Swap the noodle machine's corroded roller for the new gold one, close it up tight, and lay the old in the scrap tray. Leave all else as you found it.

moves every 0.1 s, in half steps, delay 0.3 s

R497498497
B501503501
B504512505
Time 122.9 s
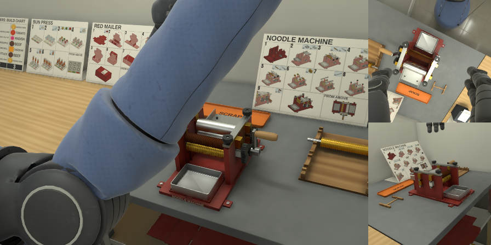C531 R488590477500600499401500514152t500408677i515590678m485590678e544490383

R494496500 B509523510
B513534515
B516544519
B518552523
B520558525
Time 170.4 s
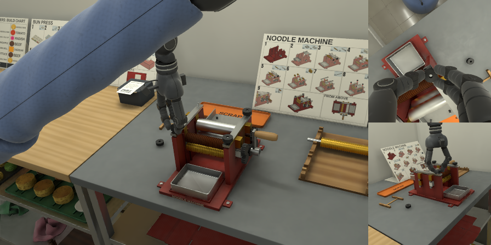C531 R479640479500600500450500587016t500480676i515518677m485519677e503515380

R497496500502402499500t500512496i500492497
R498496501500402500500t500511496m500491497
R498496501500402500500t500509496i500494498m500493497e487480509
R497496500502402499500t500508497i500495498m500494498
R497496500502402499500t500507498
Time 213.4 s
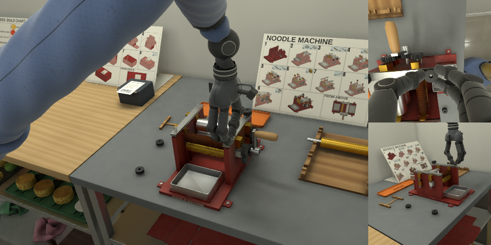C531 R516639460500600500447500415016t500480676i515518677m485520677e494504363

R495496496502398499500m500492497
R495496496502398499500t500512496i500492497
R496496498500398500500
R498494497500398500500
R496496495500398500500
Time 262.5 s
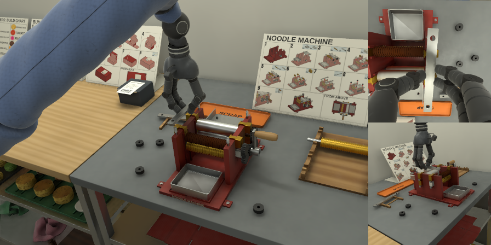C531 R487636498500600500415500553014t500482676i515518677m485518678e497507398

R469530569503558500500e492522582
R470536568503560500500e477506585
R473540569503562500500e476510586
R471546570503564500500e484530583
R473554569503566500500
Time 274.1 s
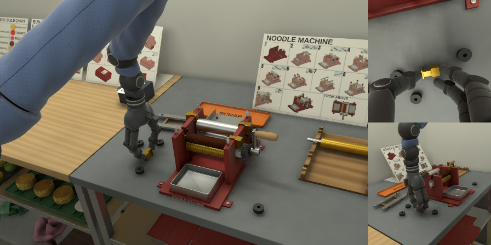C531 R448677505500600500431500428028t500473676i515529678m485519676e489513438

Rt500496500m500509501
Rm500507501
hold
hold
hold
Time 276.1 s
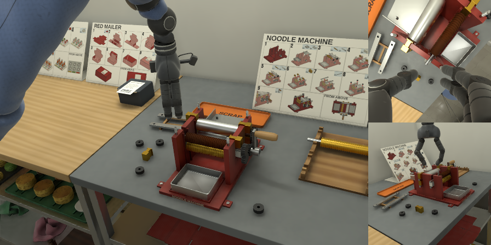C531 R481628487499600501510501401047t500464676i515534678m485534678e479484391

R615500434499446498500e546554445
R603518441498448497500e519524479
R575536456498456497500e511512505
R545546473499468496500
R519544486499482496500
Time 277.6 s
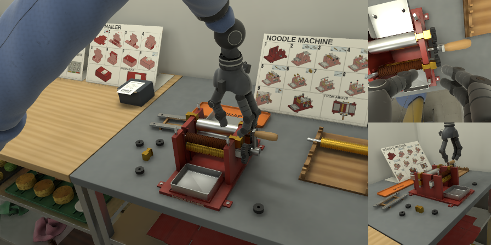C531 R520637465500600500572500431047t500464676i515534678m485534678e488495372

R496520498t500511500
R498508497t500504500i500498500m500498500
R498502497t500500499i500500499m500502499
Rt500503498i500497498m500501499
Rt500506498i500494499m500497499
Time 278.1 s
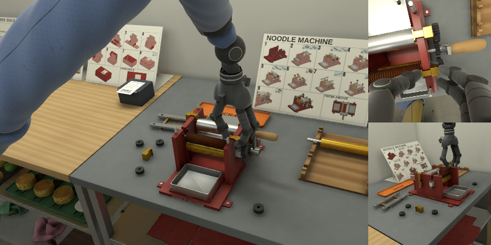C531 R520646466500600500573500432030t500472677i515527678m485524678e492500375

Ri500495499
Rt500507498i500493499m500496499
R498494497m500496499
R498484497i500492498
R499472498
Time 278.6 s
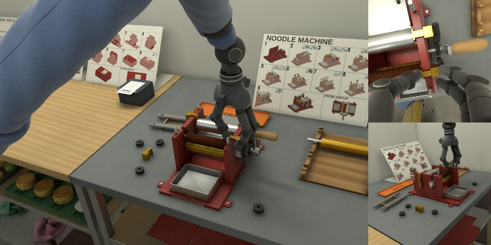C531 R520646466500600500573500432030t500473676i515527678m485524677e493500375

R497462500i500491498
R496462498
R496466498
R499474498
R500484500
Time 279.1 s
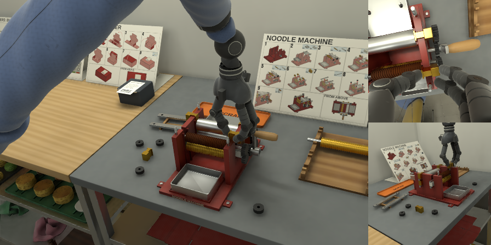C531 R520641466500600500573500431028t500474676i515528678m485521676e491498374

hold
hold
hold
R506478488500506500500
R521462475500512500500
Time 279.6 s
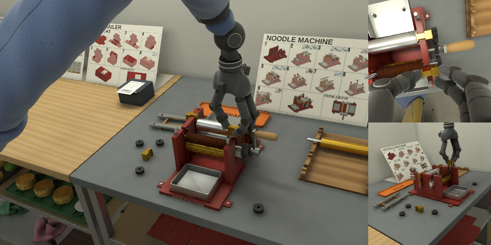C531 R520637466500600500573500431028t500474676i515528678m485521676e489495373

R548460453500518500500
R573474433500524500500
R586496421500528500500
R589516419499528498500
R584536422499528498500
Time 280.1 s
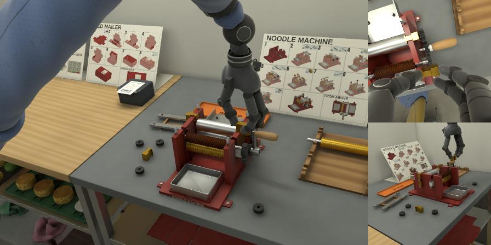C531 R525632461500600500567500426028t500474676i515528678m485521676e486493369

R580552426499530498500
R570568433499530498500
R561582441499528498500
R546594455500528497500e549572497
R534600466500528497500e550576498
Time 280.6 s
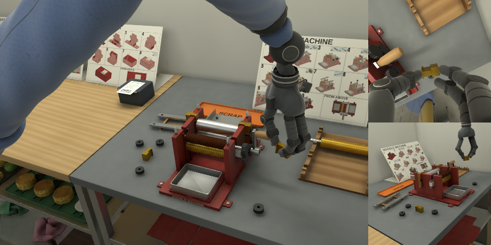C531 R548639441499600500546501411028t500474676i515528678m485521676e489499360

R519592479499524498500e545570507
R509580489498518497500e538562512
R500560497499512496500t500506499i500490497m500499500e529548513
R499542498500508497500
R497530500
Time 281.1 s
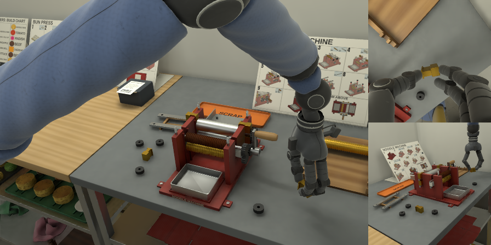C531 R561666430498600500520500402028t500474676i515528678m485521676e500514358

R496524498t500505499i500492498
R497514500t500502499i500497499
Rt500499500i500501500m500501500
Rt500498500i500502500m500503500
Rt500497500i500503500m500505500
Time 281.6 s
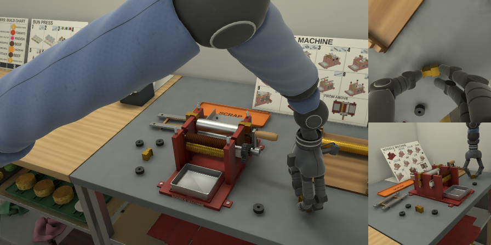C531 R561677429500600500516500401027t500473676i515528678m485520676e504522360

Rt500496500i500504500m500505500
Rt500495500i500504500m500508501
Ri500502500m500508502
hold
Rt500499500m500504501
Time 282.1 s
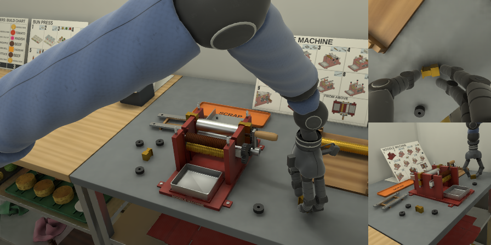C531 R561677429500600500516500401036t500469676i515532678m485525676e504522360

Rt500499500
hold
Rm500501500
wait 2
R497472500
R497442500500502500500
R492408503500510500500
R486388508500518500500e476464483
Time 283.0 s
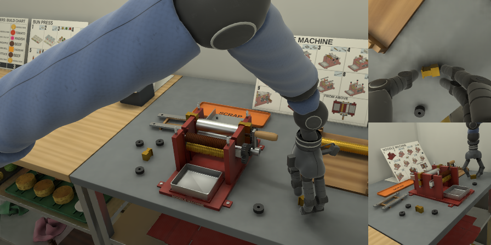C531 R561677429500600500516500401044t500466676i515533678m485533678e504522360

R472378520500522500500
R459380532501524502500
R444392545500524503500
R432406556500524503500
R417424567500524503500
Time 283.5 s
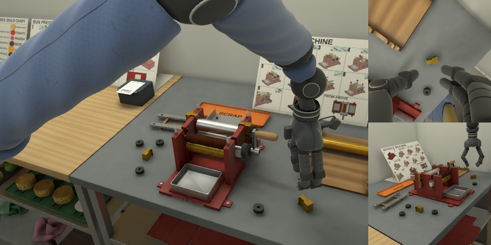C531 R559657431501600500507500400044t500466676i515533678m485533678e497511355

R409438573500524503500
R403454577500524503500
R401470581501524502500
R397484584501524502500
R396494582500524503500
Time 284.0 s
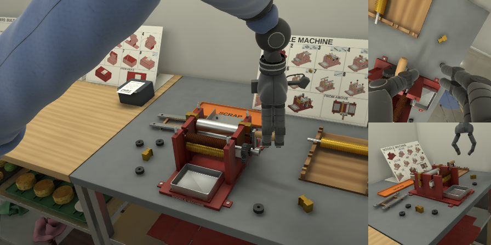C531 R540630447500600500483500402044t500466676i515533678m485533678e491502355

R397508579500522503500
R405520573501522502500
R423534558501520502500
R445542540501516502500
R471540521
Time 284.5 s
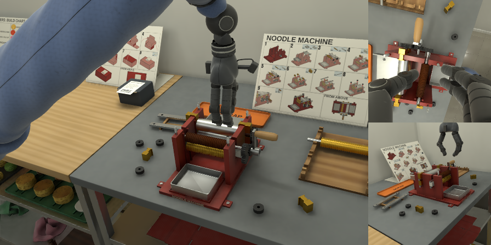C531 R516627466501600500464500407044t500466676i515533678m485533678e495505365

R489532505501502502500
R496516498
hold
hold
R498496497
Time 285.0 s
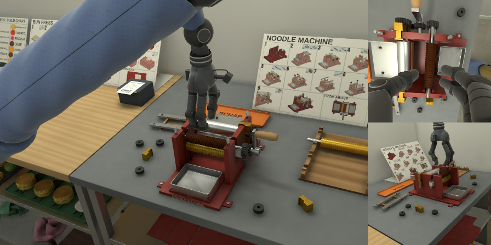C531 R502637478500600500452500413044t500466676i515533678m485533678e501513374

R498500497i500499500
R500522497t500503499i500497499m500498499
R502546496t500500501i500499500m500500501
R502560496t500501500m500499500
R499560496t500503500i500497500m500497500
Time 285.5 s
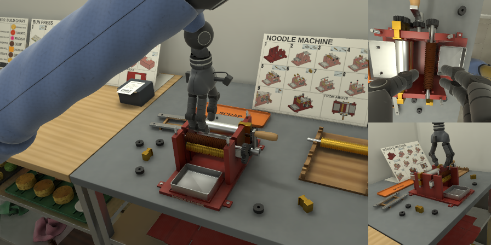C531 R502638478500600500452500412044t500466676i515533678m485533678e502514374

R498546497t500512500i500489500m500488500
R498532497t500507498i500495499m500495499
R496514498t500501500i500498500m500498500
Rt500505499i500496499m500496499
R498498497t500518494i500486496m500487496
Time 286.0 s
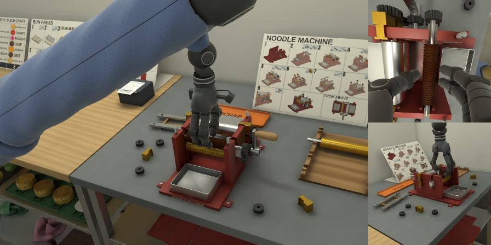C531 R503652477500600500452499412039t500468676i515530678m485531678e506521378

Rt500529488i500478492m500478492
Rt500531486i500476491m500476491
hold
R498492497
R498478497
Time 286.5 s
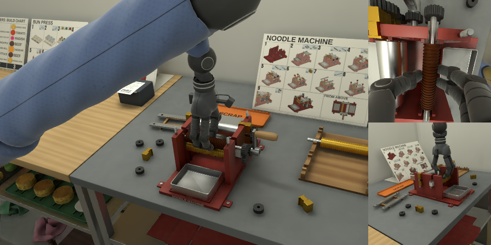C531 R502655477500600500452500412025t500476676i515523677m485523677e506522378

R499462498t500530486
R498450497
R496448498
R497448500
R501446504
R506436523
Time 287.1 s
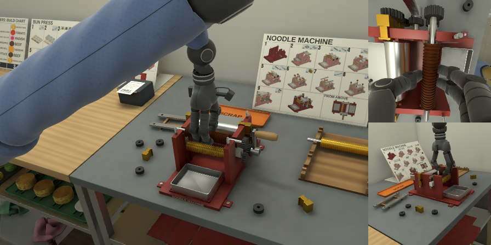C531 R502648477500600500452500412025t500476676i515523677m485523677e505519376

R512430543
R519444568
R524466581e512520575
R525484586e517532579
R524494581
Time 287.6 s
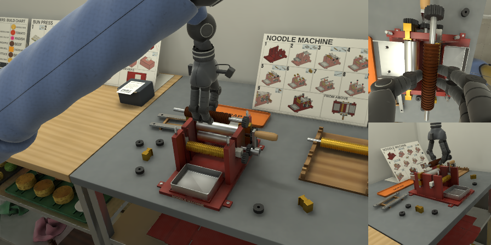C531 R504633484500600500452500412025t500476676i515523677m485523677e502513378

R522498575
R521502574
R520506572
R520510572
R523512572
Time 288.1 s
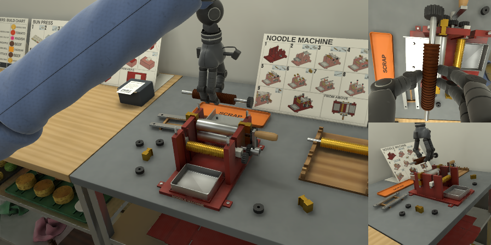C531 R511631506499600499452499412025t500476676i515523677m485523677e503516398

R523516572
R523520572e479510584
R521520571503502498500e465496592
R521522574e457492598
R521528574e453500603
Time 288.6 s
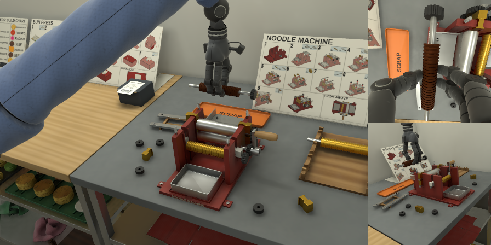C531 R517636524499600499452499412025t500476676i515523677m485523677e499518420

R522534575e453510605
R524542574e459528604
R524548574
R519556560
R513558542
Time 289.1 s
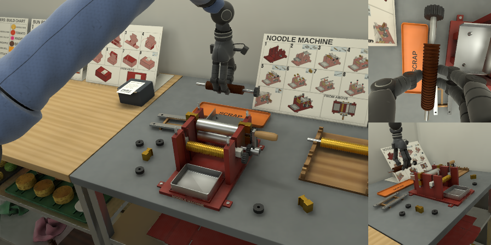C531 R523645545499600499451499413025t500476676i515523677m485523677e487516445

R506550523
R502534506
R499514498
hold
R498494497
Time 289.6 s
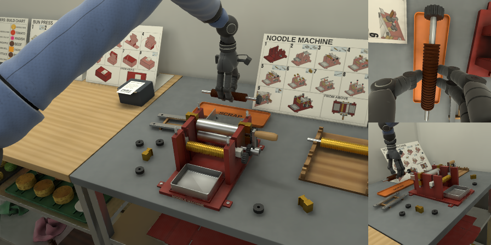C531 R528662560499600499451499413025t500476676i515523677m485523677e482528463

hold
hold
R500512497
R504536495
R505552494
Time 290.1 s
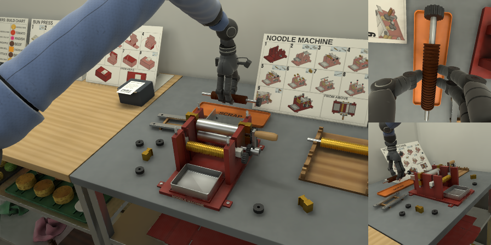C531 R528664560500600500451500413025t500476676i515523677m485523677e483529463

R504550495
R499540496
R495528496t500527488i500479492m500479492
R495512496t500513496i500490497m500490497
R498500497t500499500i500501500m500501500
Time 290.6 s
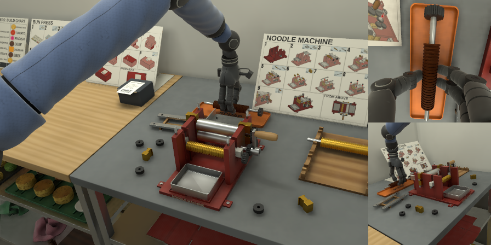C531 R529675560500600500451500413025t500476676i515523677m485523677e485535465

Rt500498500i500502500m500502500
R499494498t500497500i500503500m500503500
Rt500497500i500503500m500503500
Ri500503500m500503500
Rt500498500i500503500m500503500
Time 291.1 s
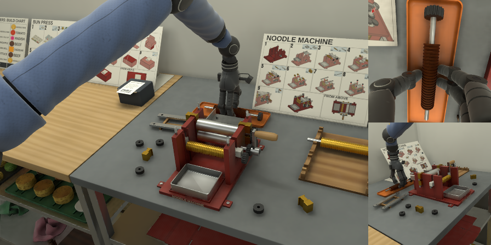C531 R529679559500600500451500413029t500473676i515525678m485525678e485538465

Rt500498500
Rt500498500i500502500m500502500
hold
Rt500499500
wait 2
R498470497
R501442494t500498500i500502500m500502500
R513426483
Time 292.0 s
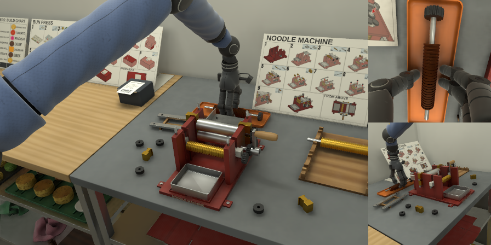C531 R529679559500600500451500413039t500469676i515530678m485530678e485538466

R529428465t500498500
R556440440
R578448420
R589458409
R591462407
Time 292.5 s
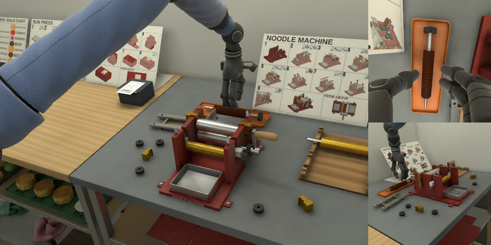C531 R533665555500600501451501413043t500467676i515532678m485532678e486530460

R591466407497502500500
R592468405e526512461
R592472405
R593476404
R593478404
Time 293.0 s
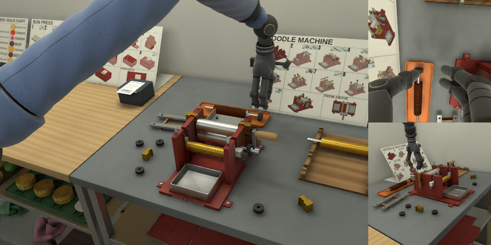C531 R557655531499600501450500413043t500466676i515532678m485532678e493525444

R593480404
R590482403
R593486403
R590492406
R585500409499502498500
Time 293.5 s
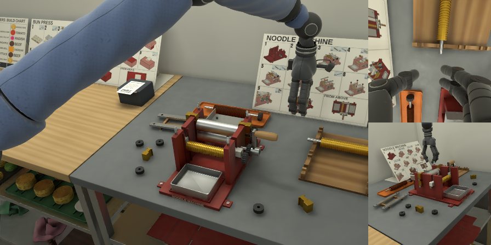C531 R583650506499600500450500413043t500466676i515532678m485532678e500526431

R571510424
R554522441
R528528467
R507528485
R495516496
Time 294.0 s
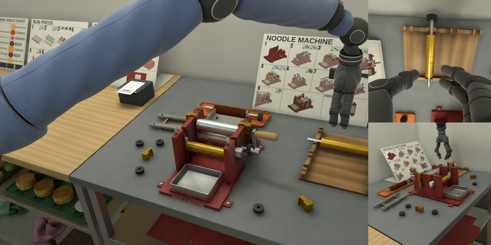C531 R606651484499600500449500414043t500466676i515532678m485532678e505533426

hold
R496494498
hold
R496500498
R497514500
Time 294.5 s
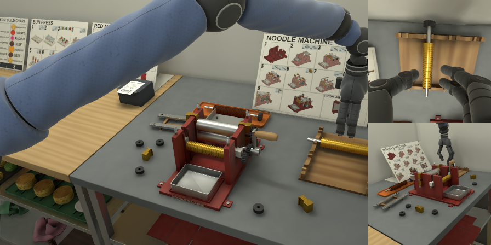C531 R608656481499600500449500414043t500466676i515532678m485532678e507538425

R500532500500498500500
R503550500
R503558500502498499500
R500552500502498499500
R499540498t500504500i500496500m500497500
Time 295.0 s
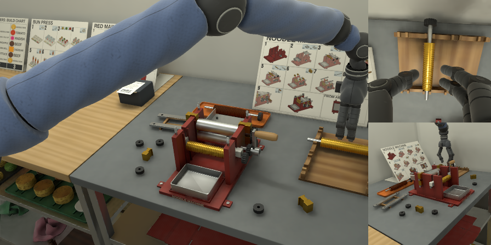C531 R609662482499600500450499413043t500466676i515532678m485532678e507540426

R496528498t500511500i500488500m500489500
R496520498t500505500i500497500m500497500
R496508498t500508498i500494499m500494499
Rt500517493i500486495m500486495
Rt500528488i500476492m500477492
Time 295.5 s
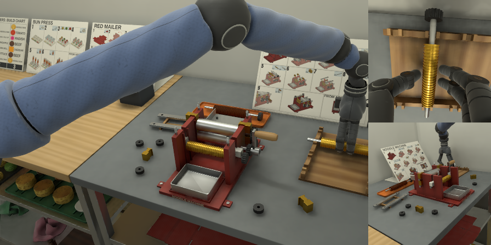C531 R610674482499600500451499413036t500470676i515528678m485529678e510549428

Rt500528487i500476491m500476491
Rt500528487i500476491m500476491
Rt500528487
Ri500476491
hold
R493492497
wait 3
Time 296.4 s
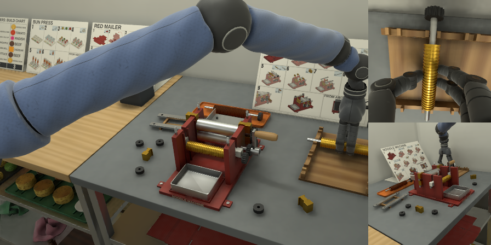C531 R610675483500600500451500413025t500477675i515524677m485524677e510550428

R496470498
R493444497
R483418497
R470406497
R457410499
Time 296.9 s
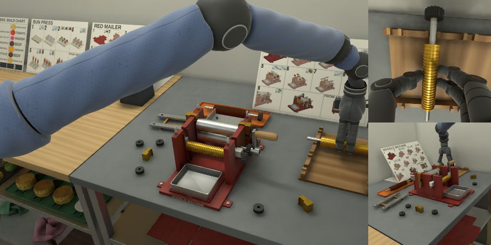C531 R610673483500600500451500413025t500477675i515524677m485524677e510549427

R449426497
R443438496
R435442495
R425442495
R413442496
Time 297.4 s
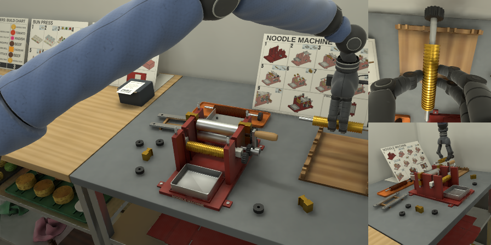C531 R601653482500600501451501413025t500477675i515524677m485524677e505531421

R398442495
R383444495
R375448494
R372454493
R372460493
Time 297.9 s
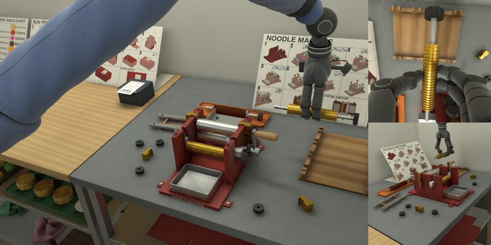C531 R582640481501600500451501413025t500477675i515524677m485524677e499512408

R370466495
R369472496
R368476494
R368482494
R368490494
